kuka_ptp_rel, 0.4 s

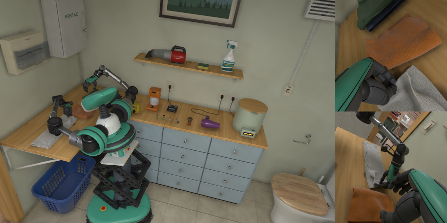R joints 128 88 -77 100 131 -89 -38, 435 -343 1085, 8 16 -98, 44 88 18, 50, tips 15 15 124, 21 79 125, 4 80 125, -13 80 121, -27 81 110. L joints 110 -4 -86 56 104 -69 -27, 556 -172 889, -1 14 -99, -9 99 14, 0, tips 17 -46 121, 21 -59 126, 4 -54 124, -12 -53 122, -27 -55 110. Torso joints 139. Base. Camera -606 1178 2011, 18 -83 -52, -96 -28 10

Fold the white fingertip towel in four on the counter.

R: GRIP(49.9)
L: PTP_REL {A1 1.24, A2 2.48, A3 2.22, A4 2.56, A5 0.50, A6 -1.08, A7 0.63}
